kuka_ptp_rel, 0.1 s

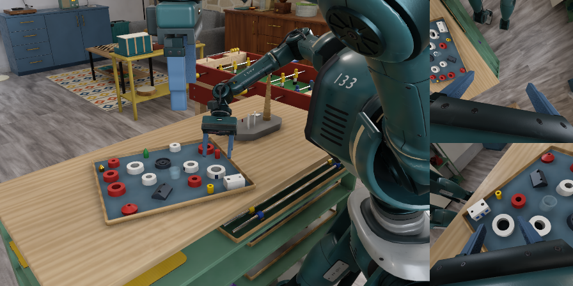R joints 84 84 -115 99 -42 54 -100, 365 -335 69, 7 71 -70, 100 -9 0, 67. L joints 148 35 -115 96 -44 98 -126, 383 163 452, 0 0 -100, 0 100 0, 110. Torso joints 429. Base. Camera 308 679 622, 6 -89 -45, -100 -6 -1

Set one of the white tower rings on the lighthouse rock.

; hold
